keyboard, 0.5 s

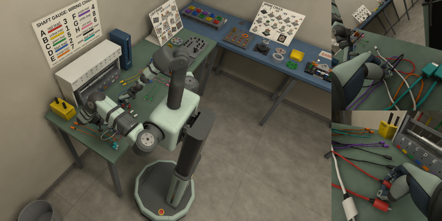R -208 1245 987, -7 91 -42, -98 1 17, 7, tips 14 22 90, 16 48 92, 5 37 62, -8 34 55. L -239 1211 767, 18 97 -19, -71 0 -70, 0, tips 13 -34 106, 14 -47 106, 5 -37 63, -8 -34 55. Base. Camera 2106, 7 79 62, 100 -8 0

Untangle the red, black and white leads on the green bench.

R> r25 x7 thumb 1 8 -2 index 1 -4 -4 middle 0 0 -5 ring 0 0 -4 L> thumb 2 -22 -10 index 4 21 -11 middle 0 0 -3 ring 0 0 -3
